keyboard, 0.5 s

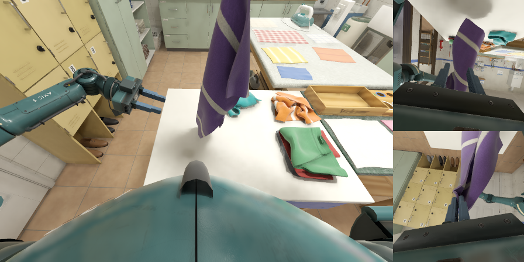R 81 19 368, -71 68 19, 8 34 -94, 4. L -117 306 350, 94 31 -12, 15 -8 99, 40. Base. Head 0 52. Camera 1333, 0 78 62, 100 0 0

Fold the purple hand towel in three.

R> d1 r3 w1 k8 e4 j7 x4 L> d11 f2 w6 k5 q5 l5
